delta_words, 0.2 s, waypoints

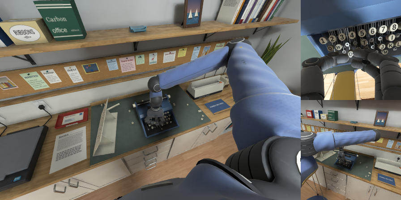R 33 706 447, 0 100 0, 99 0 11, 7, tips 0 -17 159, 15 14 161, -15 12 160. Base. Head -20 45. Camera 798, 0 71 70, 100 0 0

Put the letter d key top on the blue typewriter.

R right 1 down 3 tipaway 0 close 2t500502500i500498499m500500500 B500500500 E500500
